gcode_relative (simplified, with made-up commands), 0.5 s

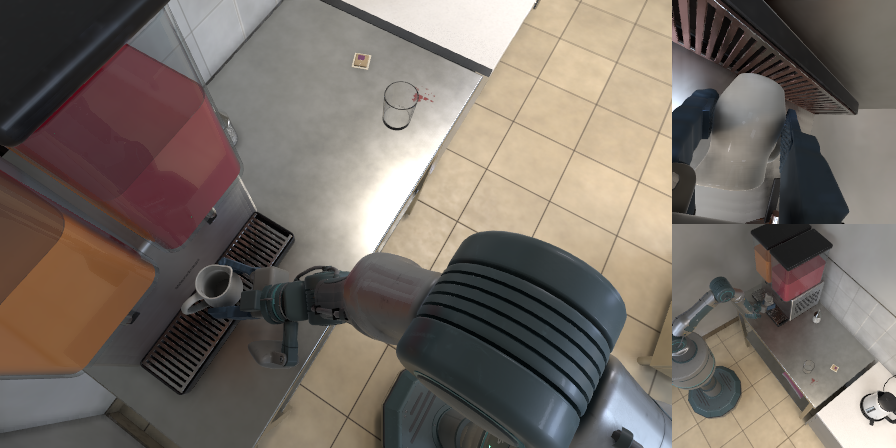R 713 80 102, 72 44 -53, -52 85 0, 74. Camera 466 51 842, 19 -29 -94, -85 -53 -1

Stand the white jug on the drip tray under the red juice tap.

G91 G1 X24.2 Y-73.6 Z-16.3 A0.0 B-0.2 C-13.6 S63.0
